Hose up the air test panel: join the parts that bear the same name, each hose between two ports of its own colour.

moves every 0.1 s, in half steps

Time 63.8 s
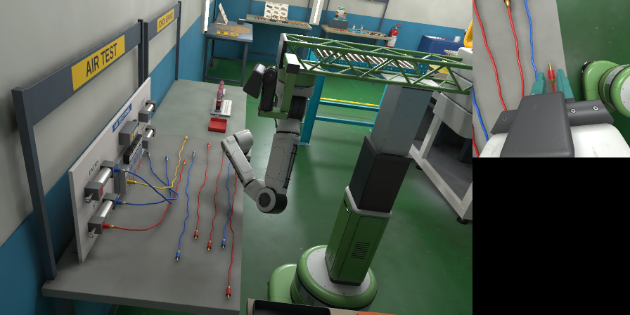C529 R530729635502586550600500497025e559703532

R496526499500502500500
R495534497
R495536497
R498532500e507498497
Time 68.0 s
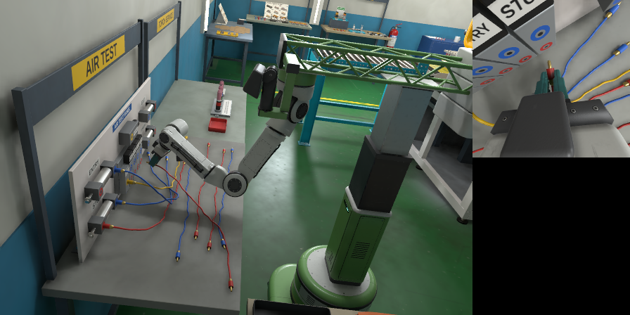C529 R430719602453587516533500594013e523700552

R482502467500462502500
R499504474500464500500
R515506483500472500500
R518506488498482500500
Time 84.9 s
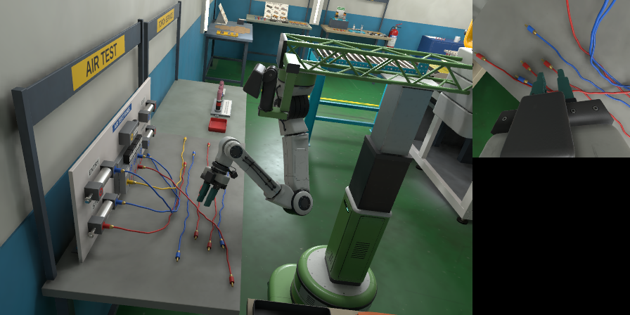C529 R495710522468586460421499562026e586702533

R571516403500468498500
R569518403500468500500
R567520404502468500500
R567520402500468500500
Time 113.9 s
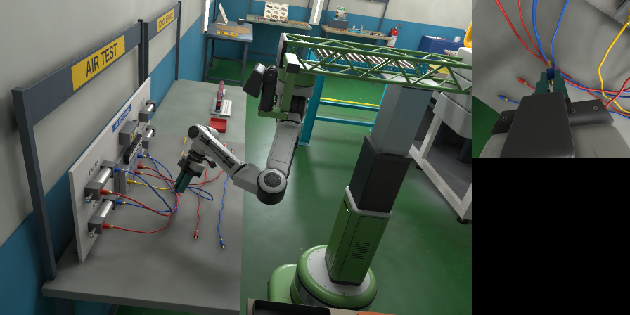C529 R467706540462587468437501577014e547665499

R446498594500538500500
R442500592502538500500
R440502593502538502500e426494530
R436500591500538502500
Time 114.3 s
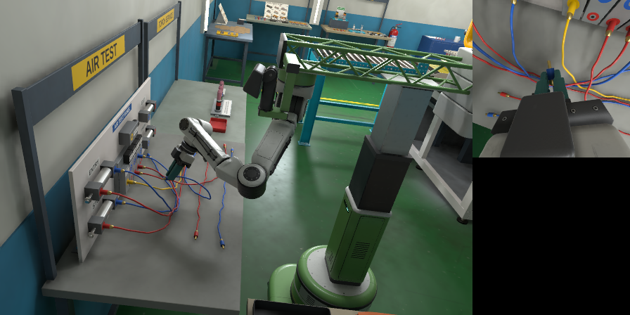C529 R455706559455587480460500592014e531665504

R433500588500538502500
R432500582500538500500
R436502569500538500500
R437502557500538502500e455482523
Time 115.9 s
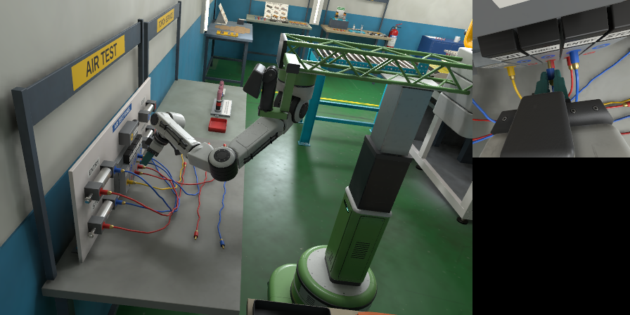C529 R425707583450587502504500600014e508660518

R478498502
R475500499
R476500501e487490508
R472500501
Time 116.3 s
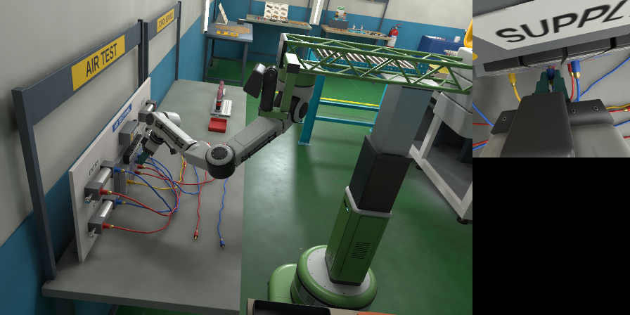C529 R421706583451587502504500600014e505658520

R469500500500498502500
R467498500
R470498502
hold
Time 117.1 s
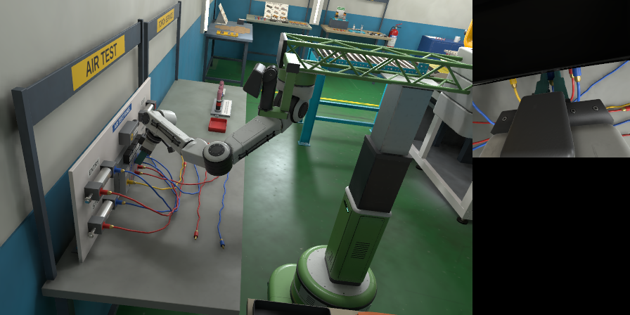C529 R420707583455589501503501600014e503657521

hold
R498500500
hold
R500500500500500502512
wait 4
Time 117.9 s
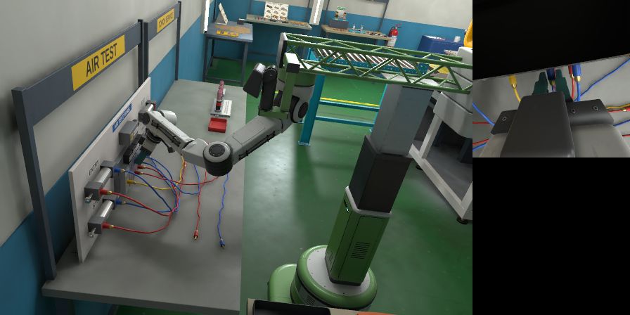C529 R420707583454589501503501600023e503657521

hold
R502498500
R504492501
R508486500
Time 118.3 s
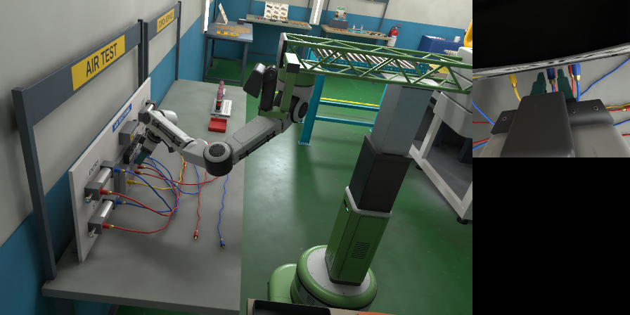C529 R420706583454589501503501600026e504657521

R514474497500496500500
R519464490500490500500
R525464481500478502500
R531474472500470500500e509488484
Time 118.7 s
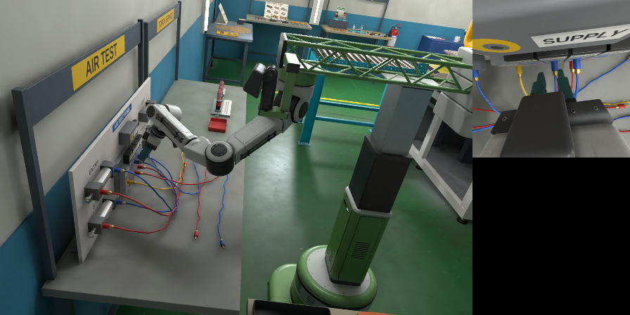C529 R425699580453588496492500600026e505656519

R539488460500464500500
R546498451500462500500
R554510443500462502500
R562518438500462502500
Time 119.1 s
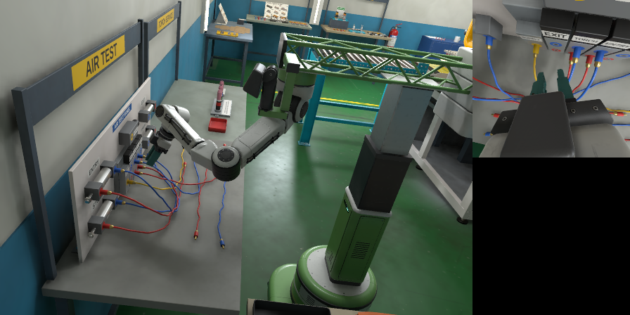C529 R435700569455588484466500594026e510657514

R565522435500462500500e551520470
R563522435500462500500e550518472
R563522435498462500500e552520474
R565522435498462500500e557524477
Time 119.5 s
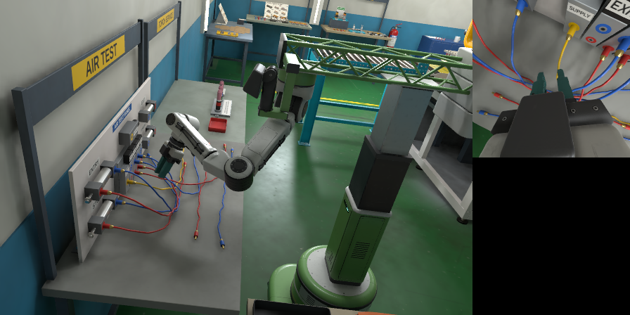C529 R448705556461588472441499581026e522662508

R565522437500462500500e559522479
R565522437500462500500
R565522437500462500500
R565522437498462500500
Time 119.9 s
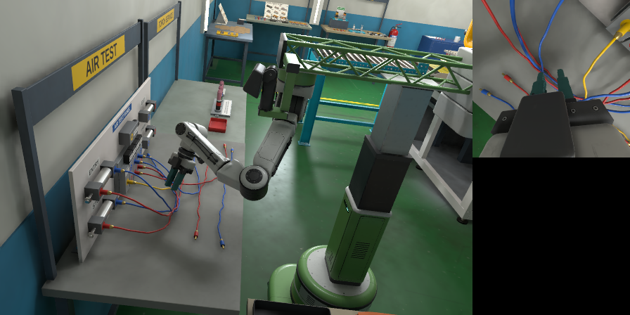C529 R462709542469588463421499562026e535667504

R567522436498462500500e557498477
R567524436500462500500e554484474
R565526435500462498500e559494481
R563532437500462498500e564514494
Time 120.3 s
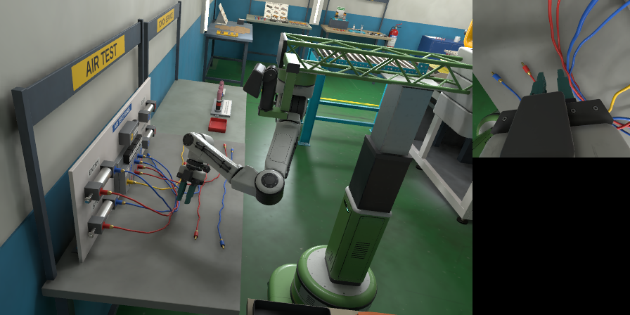C529 R476715529481587455408499538026e548667500

R562538441498462500500e563522500
R559542448498462500500e558524503
R547542459498464500500
R537540469500468500500
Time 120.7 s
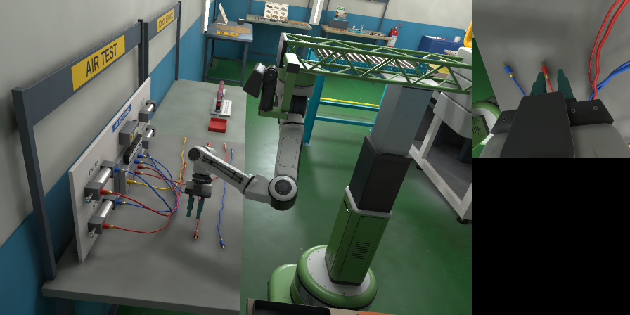C529 R487724519493587451401499513026e560672500

R525538479500474500500
R516532487500482498500
R509524492500488498500
R503514495
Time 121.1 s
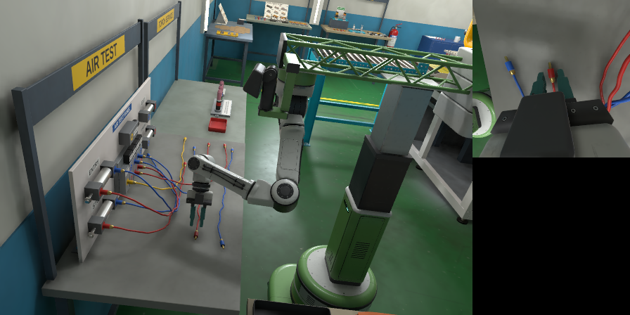C529 R490730516500587450400500500026e563676503

R502508500
hold
hold
hold
R500506500
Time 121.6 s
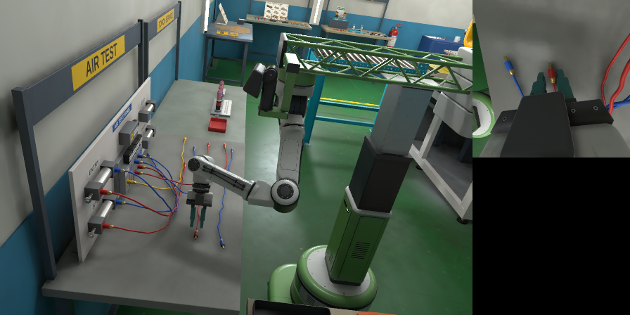C529 R490731516499587450400500500026e563676503

R500516500
R502528502
R502534502
R502530500e501504504
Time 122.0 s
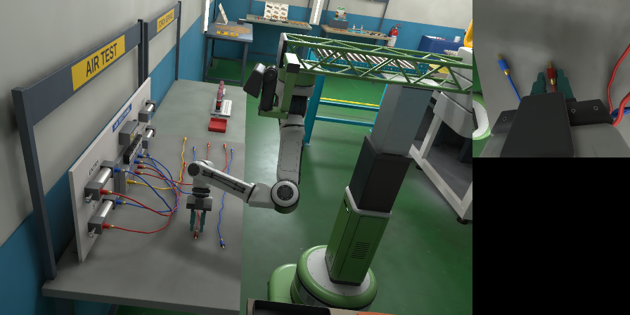C529 R490737516500587450400500500026e564678505

R502518500
R500506500
R500502500
hold
R500500500500500500474
hold
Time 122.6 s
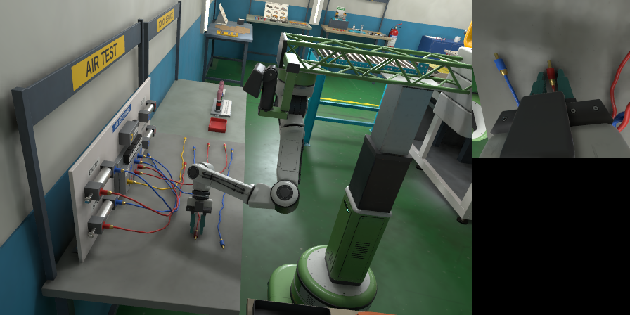C529 R491738516499587450400500500026e564678505

hold
hold
hold
hold
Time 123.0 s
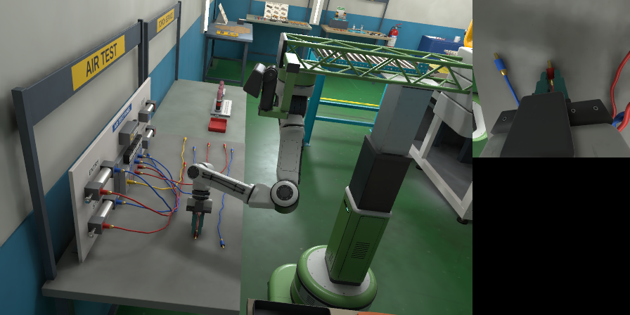C529 R490738516499587450400500500013e564678505

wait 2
R502492500
R502482502
R503464504500508500500
R502448510500516500500
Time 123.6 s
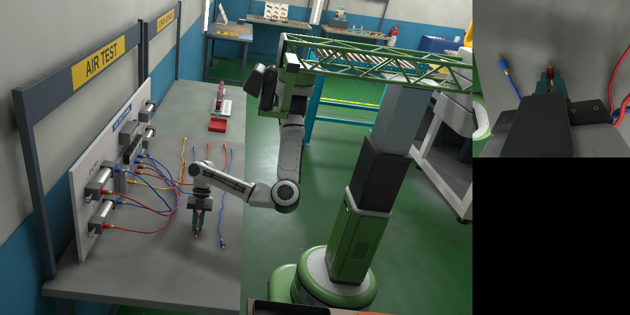C529 R491735516498587450400499502013e564677504

R497440517498526500500
R487444527500534500500
R472448536500540498500e475462476
R461450544500540498500e460464481
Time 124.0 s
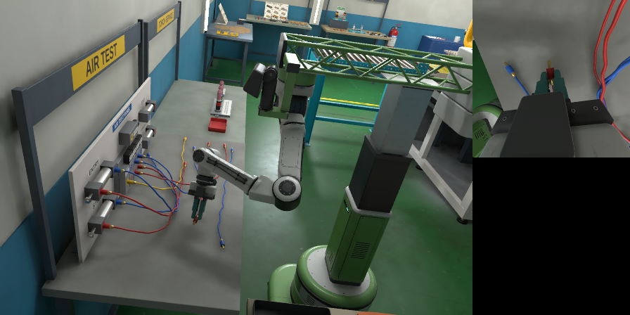C529 R488723521487587452403500525014e562670499

R454450549500540500500e453468487
R451452552500540500500
R447456553500540500500
R445464555500540500500
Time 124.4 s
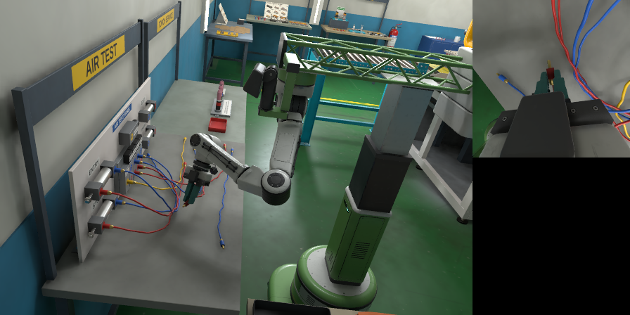C529 R478713532474587457415500552014e551664497

R443474553500540500500
R441482554500540500500e447478502
R441490554500540500500e450480505
R439492556500540502500e451482509
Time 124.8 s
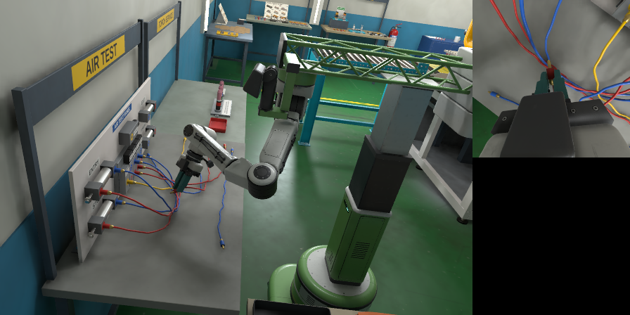C529 R466709543463587466433501574014e540660498

R437494557502540502500e452486513
R435496555502540500500e452486513
R433496555500540500500e450484516
R433496555500540500500
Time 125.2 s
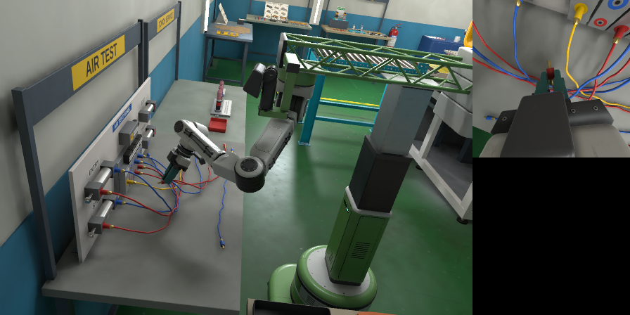C529 R452708555455587478457501590014e529657502

R433500555500540500500
R434506551500540502500
R439522544500540502500
R448538536500540500500e475502517
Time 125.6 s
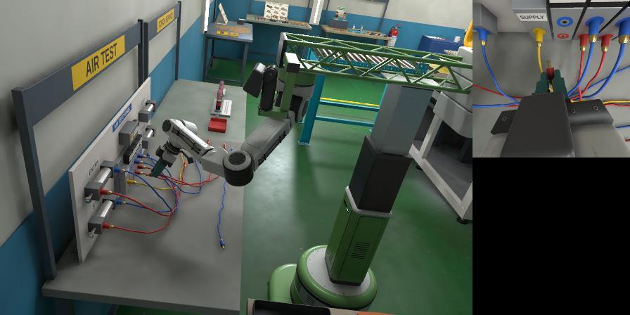C529 R438710566451587492485501599014e520655506

R454552527500532500500e479510518
R460554516500524500500e485516517
R469538508502514500500e488514514
R476516502e490504510
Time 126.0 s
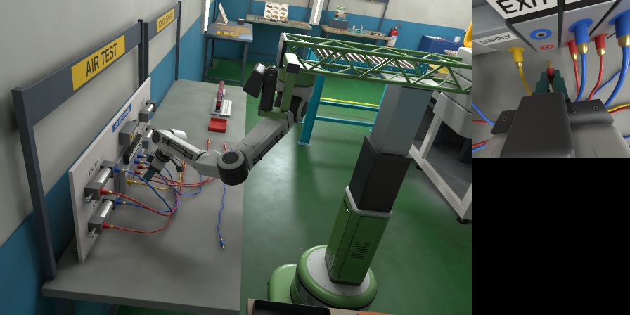C529 R430720570451587501503501600014e516658510

R484502501
R492500500
hold
hold
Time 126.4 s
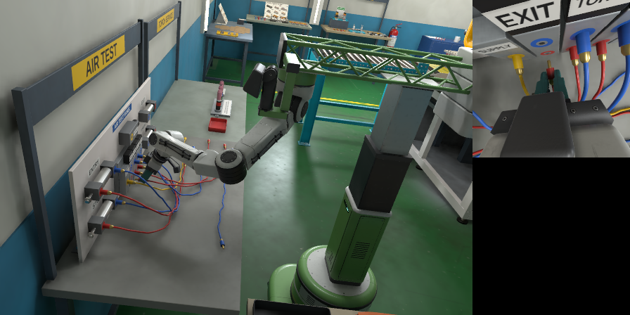C529 R427720570451587502504500600014e515657511

R488498502
R478498502
R474500503
R478500500
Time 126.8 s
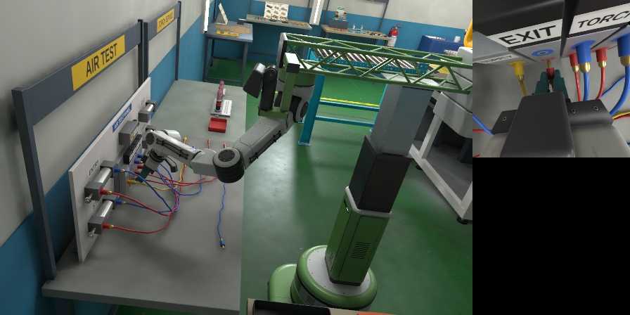C529 R424720570451587502504500600014e512657513

R478500500
R474498501500500502500
R470498502
R467498500
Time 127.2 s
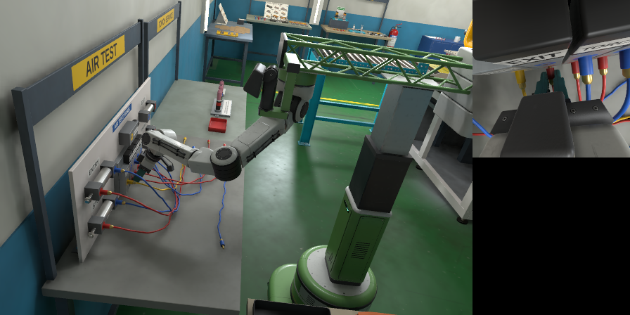C529 R420720570452588501503500600014e510657515

R465500500
R467498500499500506500
R465498500
R467498500
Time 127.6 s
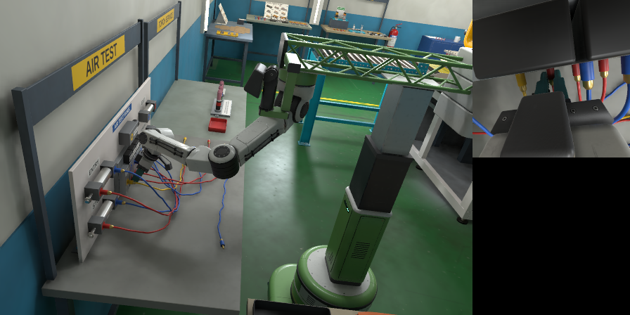C529 R420720570455589501503501600014e508656516

R480498500
R490498500e511502492
R496498501
R498498502
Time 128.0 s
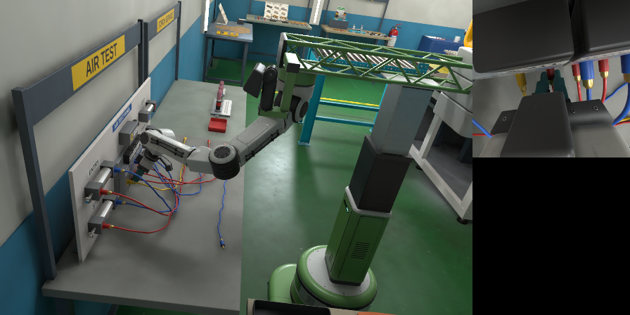C529 R420720570452588501503501600014e509656515

R498498502
hold
hold
R498498502500500502512
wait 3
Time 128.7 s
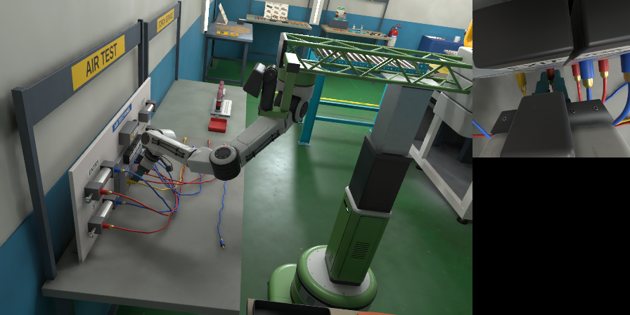C529 R420720570451587501503501600013e510657515

hold
hold
hold
hold
hold
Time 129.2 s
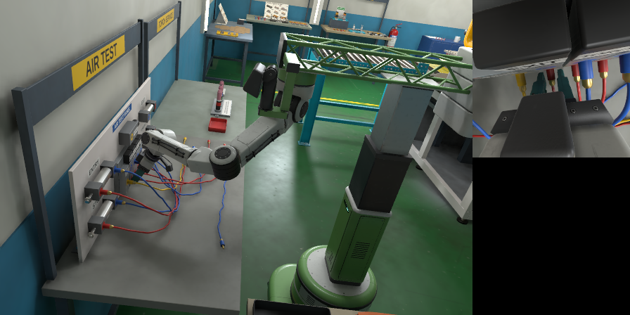C529 R419720570450587501503500600025e510657515

hold
R504496499
R506492499
R512478498500498500500
